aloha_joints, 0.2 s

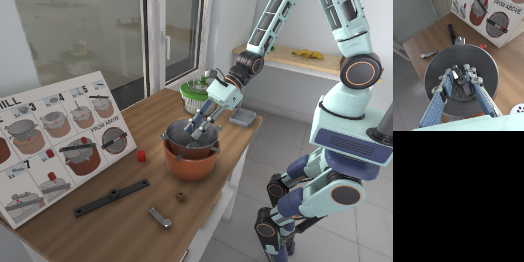R joints 5 33 35 131 140 18 -1, 443 335 147, 33 64 -69, 89 -46 0, 29. Torso joints 378. Base. Camera 176 896 547, 35 -76 -55, -88 -46 8
[0.095, 0.573, 0.614, 2.286, 2.438, 0.322, -0.015, 0.21, 0.378, 0.000, 0.000, 0.000]

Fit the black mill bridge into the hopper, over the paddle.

[0.224, 0.511, 0.739, 2.313, 2.342, 0.263, 0.085, 0.26, 0.378, 0.000, 0.000, 0.000]
